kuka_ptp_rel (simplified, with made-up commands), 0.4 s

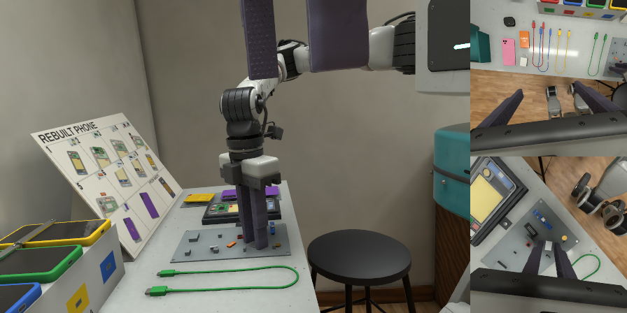R joints 96 59 -110 119 -95 75 35, 388 -259 16, 0 0 -100, -42 91 0, 28. L joints 132 29 -103 91 -53 98 -120, 422 127 326, 0 0 -100, 0 -100 0, 128. Torso joints 279. Camera 494 344 313, -14 -97 -21, -98 16 -11

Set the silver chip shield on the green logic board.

R: PTP_REL {A1 -0.15, A2 -0.11, A3 -0.05, A4 -0.09, A5 -0.15, A6 -0.13, A7 0.04}
R: GRIP(12.9)
